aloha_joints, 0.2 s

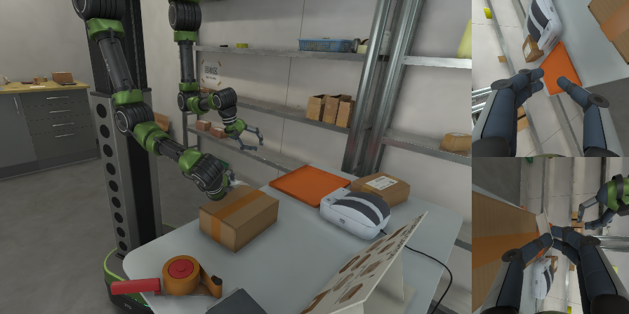R joints 11 14 68 33 -95 -111, 505 -114 215, -16 95 -26, -4 26 97, 0, tips 0 -5 144, 12 7 146, -12 6 146. L joints -30 -1 110 -14 -102 52, 520 106 288, 72 38 -59, -55 -22 -81, 20, tips 0 19 145, 12 -18 146, -12 -18 146. Torso joints 738. Base. Camera 900 -872 666, -40 83 -39, 89 45 4
[-0.526, -0.026, 1.917, -0.237, -1.784, 0.905, 0.16, 0.000, 0.019, 0.145, 0.012, -0.018, 0.146, -0.012, -0.018, 0.146, 0.189, 0.249, 1.186, 0.568, -1.654, -1.937, 0.00, 0.000, -0.005, 0.144, 0.012, 0.007, 0.146, -0.012, 0.006, 0.146, 0.738, 0.000, 0.000, 0.000]

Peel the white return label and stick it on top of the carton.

[-0.473, 0.052, 1.862, 0.009, -1.803, 1.150, 0.16, 0.000, 0.019, 0.145, 0.012, -0.018, 0.147, -0.012, -0.018, 0.146, 0.189, 0.247, 1.190, 0.569, -1.656, -1.935, 0.00, 0.000, -0.001, 0.142, 0.012, 0.003, 0.144, -0.012, 0.001, 0.143, 0.738, 0.000, 0.000, 0.000]
